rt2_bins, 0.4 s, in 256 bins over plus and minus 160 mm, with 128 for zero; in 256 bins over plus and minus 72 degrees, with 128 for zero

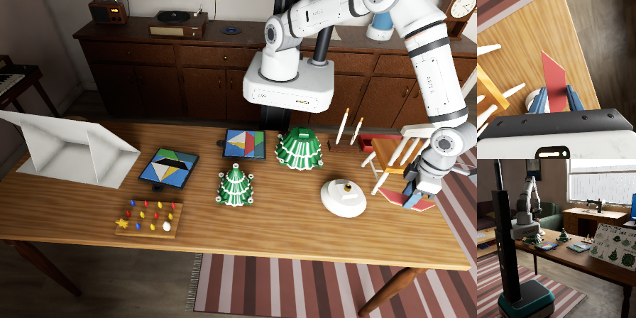R 502 450 166, 0 0 -100, 99 -15 0, 38. Base. Camera 1067 82 774, -69 -16 -71, -25 97 2

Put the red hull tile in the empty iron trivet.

0 119 39 147 128 128 93 190 128 128 128
